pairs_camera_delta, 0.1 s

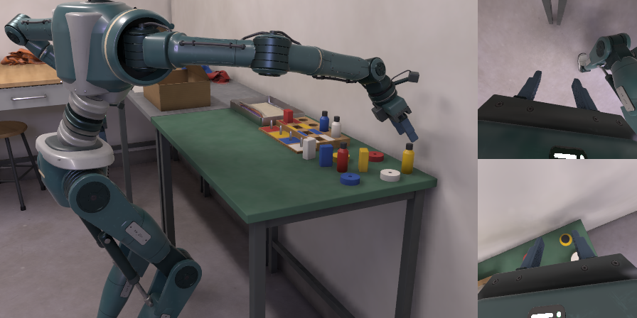R 445 -69 1403, 57 73 39, 19 34 -92, 55. L -492 -53 1935, 10 93 35, 26 32 -91, 60. Base. Camera 1305, -1 -94 -34

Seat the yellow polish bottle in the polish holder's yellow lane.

R: position x=+7 y=+3 z=-9 rotation rx=+0.0 ry=+0.6 rz=-0.4 | L: position x=+0 y=+0 z=+0 | base forward=+0 left=+0 turn_left=+0.0
